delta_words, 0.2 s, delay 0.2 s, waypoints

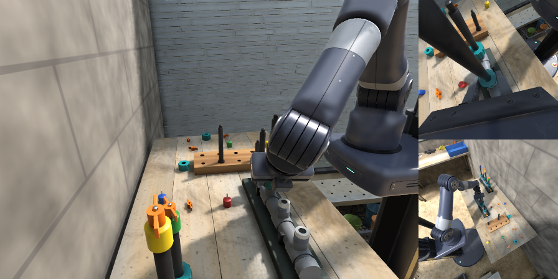R 134 306 464, 4 75 66, 100 0 -6, 37. Base. Camera 401, -1 39 92, 100 4 0

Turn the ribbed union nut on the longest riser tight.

R left 1 away 2 cw 20 close 8 B500500500
